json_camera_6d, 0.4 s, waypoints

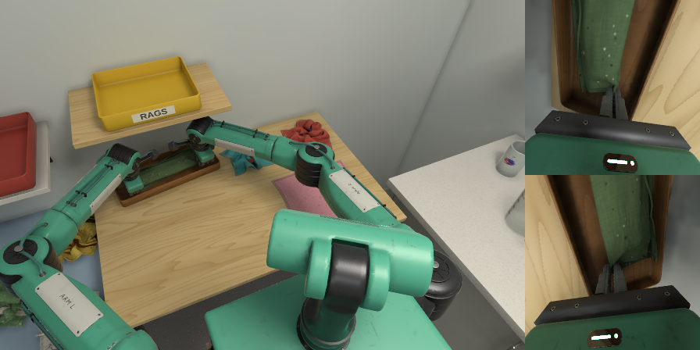R -223 -50 1248, -16 45 88, -50 -80 32, 7. L -429 46 1161, -17 45 88, 50 81 -31, 3. Base. Camera 921, 1 -67 -74
{"right": {"position": [-0.223, -0.050, 1.248], "rotation": [-0.849, 0.392, -0.354, -0.503, -0.805, 0.315], "gripper": 0.007}, "left": {"position": [-0.429, 0.046, 1.161], "rotation": [0.850, -0.385, 0.359, 0.498, 0.808, -0.313], "gripper": 0.003}, "base": [0.000, 0.000, 0.000]}

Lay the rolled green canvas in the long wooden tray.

{"right": {"position": [-0.216, -0.040, 1.241], "rotation": [-0.853, 0.388, -0.350, -0.513, -0.749, 0.420], "gripper": 0.007}, "left": {"position": [-0.421, 0.056, 1.154], "rotation": [0.851, -0.385, 0.358, 0.514, 0.751, -0.415], "gripper": 0.000}, "base": [0.000, 0.000, 0.000]}
